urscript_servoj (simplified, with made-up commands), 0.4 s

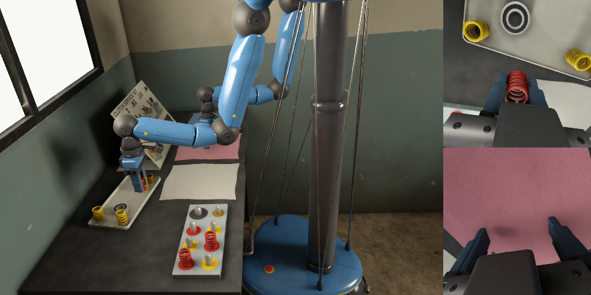R joints -36 4 97 0 -101 36, 390 10 830, 0 0 -100, 0 -100 0, 94. L joints 40 12 99 0 -111 -18, 405 485 900, 0 0 -100, 37 -93 0, 32. Torso joints 725. Base. Camera -333 1205 1545, 43 -77 -48, -89 -44 -9
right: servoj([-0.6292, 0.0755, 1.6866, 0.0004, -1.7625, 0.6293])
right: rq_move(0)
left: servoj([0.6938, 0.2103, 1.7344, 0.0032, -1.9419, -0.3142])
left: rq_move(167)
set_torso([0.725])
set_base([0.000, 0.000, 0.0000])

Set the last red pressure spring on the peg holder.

left: servoj([0.8835, 0.0885, 1.8873, -0.0014, -1.9762, -0.5053])
left: rq_move(184)
